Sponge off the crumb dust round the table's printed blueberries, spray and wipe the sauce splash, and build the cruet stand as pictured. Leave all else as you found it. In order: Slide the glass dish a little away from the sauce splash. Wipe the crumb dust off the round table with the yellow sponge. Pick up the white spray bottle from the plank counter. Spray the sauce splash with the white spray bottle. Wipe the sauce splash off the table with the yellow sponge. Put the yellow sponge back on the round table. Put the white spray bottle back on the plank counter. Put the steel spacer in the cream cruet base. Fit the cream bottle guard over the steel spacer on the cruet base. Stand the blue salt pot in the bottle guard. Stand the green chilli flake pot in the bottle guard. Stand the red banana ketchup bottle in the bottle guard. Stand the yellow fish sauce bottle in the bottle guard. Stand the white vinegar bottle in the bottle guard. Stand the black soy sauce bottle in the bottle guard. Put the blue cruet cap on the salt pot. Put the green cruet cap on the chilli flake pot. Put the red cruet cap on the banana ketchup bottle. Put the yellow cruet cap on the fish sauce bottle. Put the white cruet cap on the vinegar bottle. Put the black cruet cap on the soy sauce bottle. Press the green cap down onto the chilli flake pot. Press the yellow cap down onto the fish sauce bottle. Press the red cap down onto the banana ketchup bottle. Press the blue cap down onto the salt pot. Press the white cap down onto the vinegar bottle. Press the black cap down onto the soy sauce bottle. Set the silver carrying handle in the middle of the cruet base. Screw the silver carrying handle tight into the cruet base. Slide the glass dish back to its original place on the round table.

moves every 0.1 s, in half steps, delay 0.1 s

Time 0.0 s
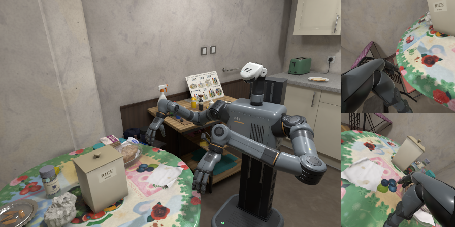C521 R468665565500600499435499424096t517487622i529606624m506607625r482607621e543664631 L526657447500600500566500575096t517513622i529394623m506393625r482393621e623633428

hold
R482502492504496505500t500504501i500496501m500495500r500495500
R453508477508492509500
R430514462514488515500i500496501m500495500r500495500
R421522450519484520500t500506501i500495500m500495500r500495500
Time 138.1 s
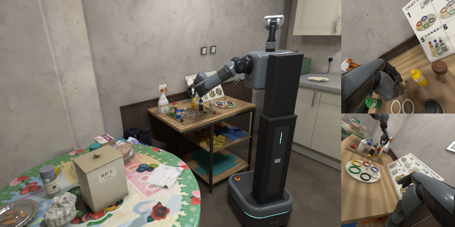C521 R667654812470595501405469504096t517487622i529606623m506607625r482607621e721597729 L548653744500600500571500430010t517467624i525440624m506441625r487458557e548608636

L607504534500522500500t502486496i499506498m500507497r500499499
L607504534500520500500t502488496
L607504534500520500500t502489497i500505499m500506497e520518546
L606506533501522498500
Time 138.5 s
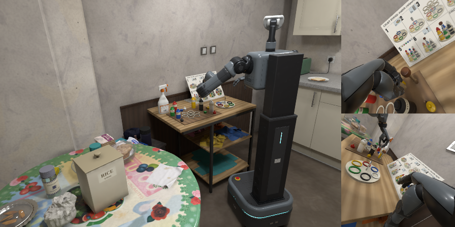C521 R667654812470595501405470504096t517487622i529606623m506607625r482607621e721597729 L569653751499600500561500421011t517468624i525439625m506441625r486457556e553613645

L606504533501522498500t502487496i499506498m500507497
L607506534498520499500t501486496i499507498
L607504534500520500500
L606504533501522498500e534512557
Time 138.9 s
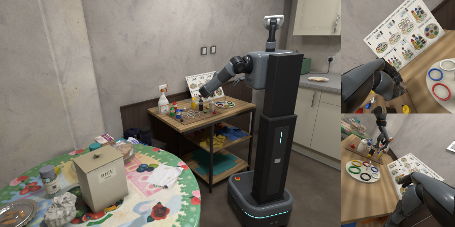C521 R667654812470595501405469504096t517487622i529606623m506607625r482607621e721597729 L592655758500600500548500412010t517467624i525439625m506441625r486457556e560617657

L605504535501522498500i499507497m500508496e536508558
L603504534501520498500t502485495e541508556
L598504531500518500500t502484495i499508497
L580508525500516500500
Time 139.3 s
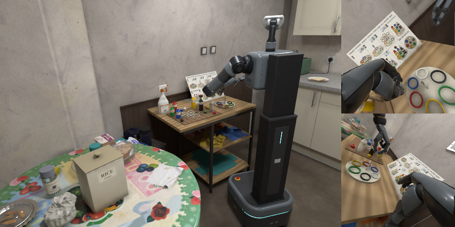C521 R667654812470595501405470504096t517487622i529606623m506607625r482607621e721597729 L614656765500600500534500406010t517467624i525440624m506442625r486457556e569619669

L554510518501512498500
L528512507
L508512502
L498510499
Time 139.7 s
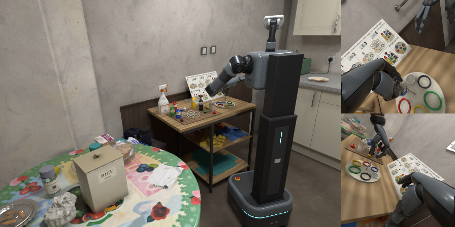C521 R667654812469595501405469505096t517487622i529606623m506607625r482607621e721597729 L622658768500600500529500404010t517467624i525440624m506442625r486457556e573620672

L498508499
hold
hold
hold
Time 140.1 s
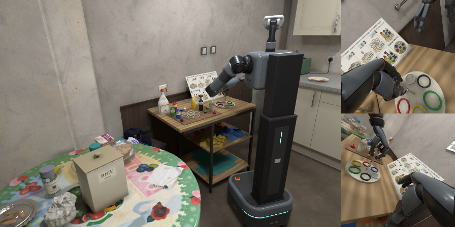C521 R667654812469595501405469504096t517487622i529606623m506607625r482607621e721597729 L621659768500600500529500404010t517467624i525440624m506442625r486457556e573620672

L501506498501500503500
L504514498501500505500
L504520498
L501520498
L500512500
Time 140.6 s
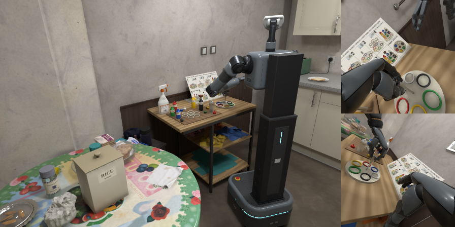C521 R667654812469595501405469504096t517487622i529606623m506607625r482607621e721597729 L622662767498600501529501404010t517467624i525440624m506442625r486457556e574621671

L500504500
hold
hold
L500520500
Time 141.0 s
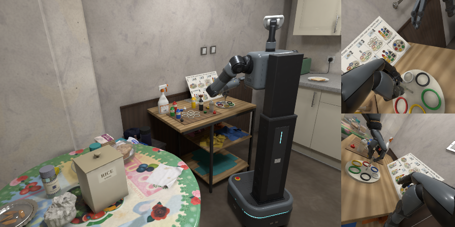C521 R667654812469595501405469504096t517487622i529606623m506607625r482607621e721597729 L622664767498600501529501404010t517467624i525440624m506442625r486457556e574621671

L500542500
L498552499e504506493
L500550500e505504496
L500546500e507506495
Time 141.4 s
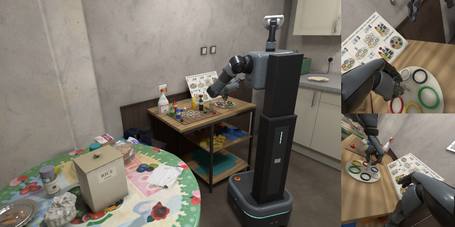C521 R667654812470595501405469505096t517487622i529606623m506607625r482607621e721597729 L622673767498600501529501404010t517467624i525440624m506442625r486457556e575623670

L501544498t502486496i499507498m500507497e507508495
L498526499t502489497i500505499m500506498
L498508499
hold
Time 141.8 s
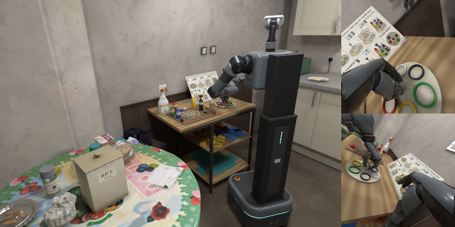C521 R667654812469595501405469504096t517487622i529606623m506607625r482607621e721597729 L622679767498600501529502404010t518467624i525439625m506442625r486457556e576624670

Li500506498
Lt501492498i500505499m500504498
Lt500497499i500502499m500501499
Lt500501500i500499500m500499500
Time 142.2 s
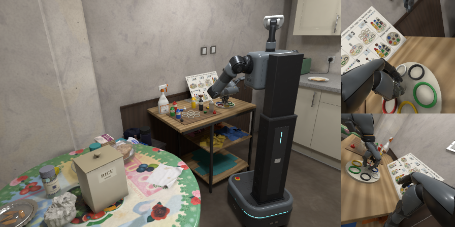C521 R667654812469595501405469504096t517487622i529606623m506607625r482607621e721597729 L622679767498600501529502404012t517468624i525439625m506441625r486457556e576624670

Lt500501500i500498500m500499500
Lt500501500i500498500m500498500
Lt500502500i500498500m500497500
Lt500506500i501494500m500492500r500501502
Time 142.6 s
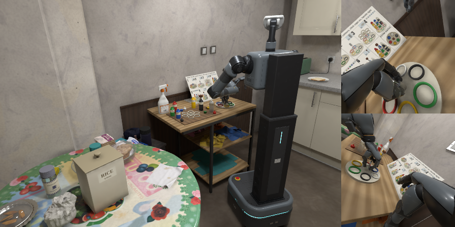C521 R667654812469595501405469504096t517487622i529606623m506607625r482607621e721597729 L622679767498600501529501404017t517470624i525436625m506438625r486457556e576624670

Lt500510500i501490500m500488500r500501505
Lt500511500i501489500m500488500r500501505
Lt500507500r500501505
Li500497500r500501505
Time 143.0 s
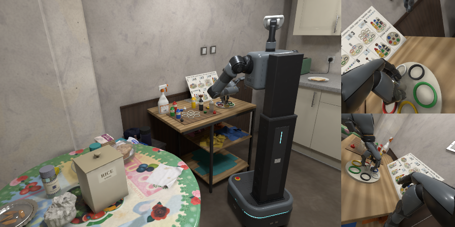C521 R667654812469595501405469504096t517487622i529606623m506607625r482607621e721597729 L622679767498600501529501404038t517481624i526425625m506426625r487459561e576624670

Lr500501505
hold
hold
L500498500
hold
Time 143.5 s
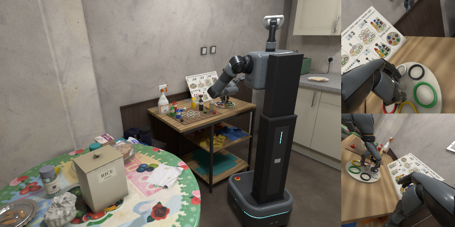C521 R667654812469595501405469504096t517487622i529606623m506607625r482607621e721597729 L622679767498600501529501404040t517482624i526425625m506425625r487460566e576624670

L500492500
L500466500
L497436498
L480420486500498500500
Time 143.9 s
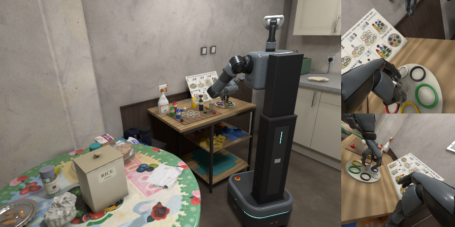C521 R667654812469595501405469505096t517487622i529606623m506607625r482607621e721597729 L621672767498600501529502404040t517482624i526425625m506425625r487460566e575623670

L459424472500494500500
L434450458500492500500e448484458
L417474448500490500500
L408486443498490499500
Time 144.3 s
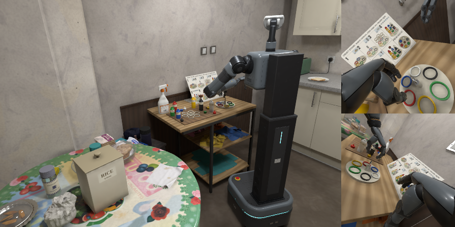C521 R667654812469595501405469504096t517487622i529606623m506607625r482607621e721597729 L609661759498600502534502406040t517482624i526425625m506425625r487460566e564620661

L408486443498490499500
L408486443500490500500
L410488444500490500500e452466426
L411488442497488501500e454458427
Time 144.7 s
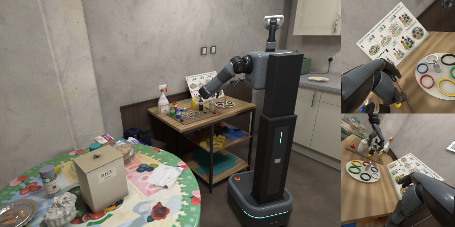C521 R667654812469595501405469504096t517487622i529606623m506607625r482607621e721597729 L589658747499600501542502409040t517482624i526425625m506425625r487460566e554614644

L410486444497488501500
L410486444500490500500
L410488444500490500500
L410486444500488500500
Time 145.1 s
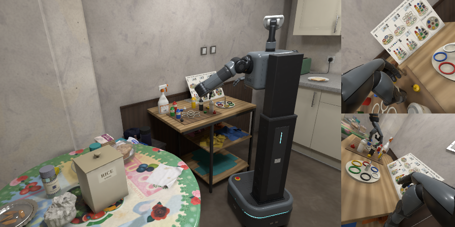C521 R667654812469595501405469504096t517487622i529606623m506607625r482607621e721597729 L569655734499600501549501413040t517482624i526425625m506425625r487460566e546604628

L410486444500488500500e480434431
L410488444498490499500
L410488444498490499500
L412490445500490500500
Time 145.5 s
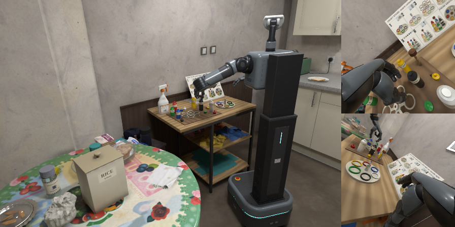C521 R667654812469595501405469504096t517487622i529606623m506607625r482607621e720597729 L550652722500600500556500417040t517482624i526425625m506425625r487460566e543590613

L414498446499490502500
L428530456499490502500
L445566468500492500500
L469590482
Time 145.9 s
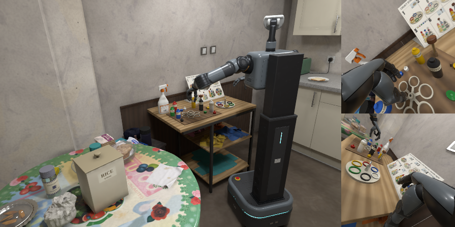C521 R667654811469595501405469504096t517487622i529606623m506607625r482607621e721597729 L533661712500600500561500421040t517482624i526425625m506425625r487460566e546588605

L490592494
L500578500e514546512
L502554501
L501528498
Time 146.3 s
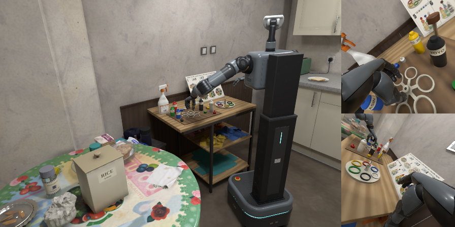C521 R667654812470595501405469505096t517487622i529606623m506607625r482607621e721597729 L533676712500600500561500421040t517482624i526425625m506425625r487460566e549597606

hold
hold
hold
L499514502t500496500i500503500m500504500
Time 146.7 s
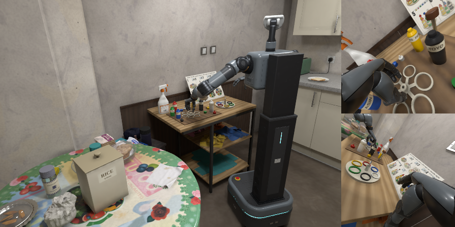C521 R667654812469595501405469505096t517487622i529606623m506607625r482607621e721597729 L533676712500600500561500421040t517482624i526425625m506425625r487460566e549598606

L499528502t500494500i499506500m500506500
L499530502t500494500m500506500
L500524500t500494500i499506500m500507500
L502514501t500495500i499506500m500507500
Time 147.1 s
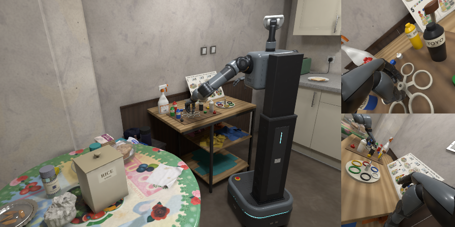C521 R667654812470595501405469504096t517487622i529606623m506607625r482607621e721597729 L533682712500600500561500421027t517475624i526431625m506432625r487460566e551602607

Lt500495500i499506500m500507500
Lt500495500i499506500m500507500
Lt500495499i499506499m500507499
Lt499499500i499506500m500502499
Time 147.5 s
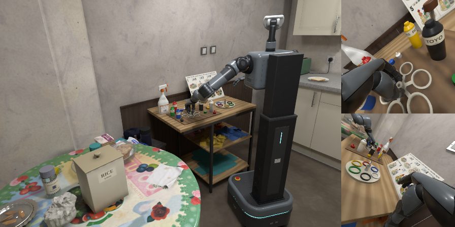C521 R667654812469595501405469504096t517487622i529606623m506607625r482607621e721597729 L533683712500600500561500421015t517471624i525439625m506440626r487460566e551603608

Lt500497499i500501499m500503498
Lt500491498i500503499m500504498r500500499
Lt501484496i500505498m500507498r500500497
Lt502482495i499508498m500509497
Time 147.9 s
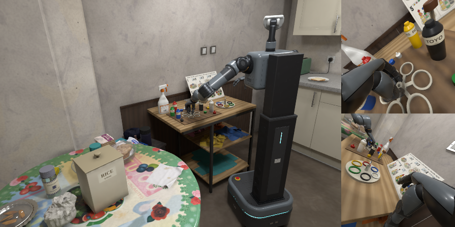C521 R667654812469595501405469504096t517487622i529606623m506607625r482607621e721597729 L533683712500600500561500421013t517469624i525439625m506440625r487459565e551603608

Lr500500497
L500494500i499509497m500509496r500500497
L500468500
L500438500r500500497
